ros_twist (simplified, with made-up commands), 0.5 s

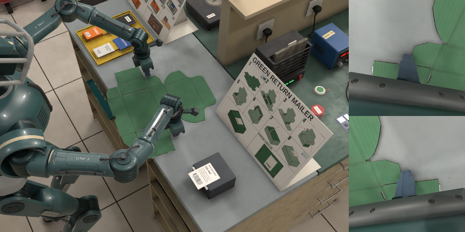R 577 -169 876, 8 3 -100, -1 -100 -3, 0. L 581 163 878, 9 -3 -100, -1 -100 3, 0. Base. Camera 248 -1022 2278, 21 54 -82, 93 -38 -1

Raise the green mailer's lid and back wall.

right_twist: {linear: {x: -0.128, y: 0.084, z: 0.053}, angular: {x: -0.02, y: -0.26, z: 0.00}}
right_gripper: {position: 0.040}
left_twist: {linear: {x: 0.037, y: 0.005, z: 0.021}, angular: {x: -0.55, y: 0.49, z: 0.82}}
left_gripper: {position: 0.000}
cmd_vel: {linear: {x: 0.000, y: -0.001}, angular: {z: -0.002}}
